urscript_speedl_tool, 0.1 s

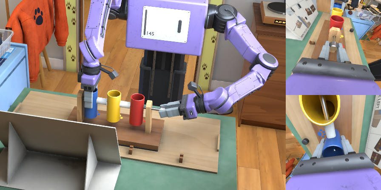R -127 938 1469, 0 100 0, -18 0 -98, 48. L 140 935 1423, -91 38 16, 17 0 99, 27. Base. Camera 1066, 4 52 85, 100 -7 0

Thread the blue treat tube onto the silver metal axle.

speedl(in_tool([0.000, 0.000, 0.000, 0.00, 0.00, 0.00]), a=5) # right
rq_move(148) # right
speedl(in_tool([0.012, -0.001, 0.030, 0.00, 0.00, 0.00]), a=5) # left
rq_move(209) # left
set_base([0.000, 0.000, 0.00])
